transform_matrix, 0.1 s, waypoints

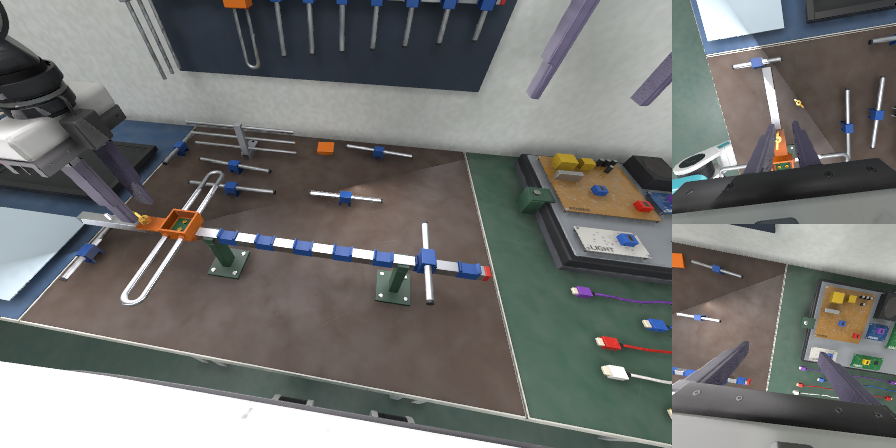R 549 -285 273, 0 0 -100, 0 -100 0, 128. L 378 374 125, -1 0 -100, 100 -3 -1, 30. Base. Head 8 52. Camera 144 10 434, 61 9 -78, 14 -99 0
right matrix: 1.000 0.000 0.001 0.549 0.000 -1.000 0.001 -0.285 0.001 -0.001 -1.000 0.273; gripper: 0.128
left matrix: 0.025 1.000 -0.005 0.378 1.000 -0.025 -0.003 0.374 -0.003 -0.005 -1.000 0.125; gripper: 0.030
base: 0.000 0.000 0.000
head: 0.139 0.902

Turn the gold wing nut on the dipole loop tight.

right matrix: 1.000 0.000 0.000 0.549 0.000 -1.000 0.001 -0.284 0.000 -0.001 -1.000 0.273
left matrix: 0.045 0.999 0.004 0.394 0.999 -0.045 0.000 0.370 0.000 0.004 -1.000 0.125
head: 0.142 0.901
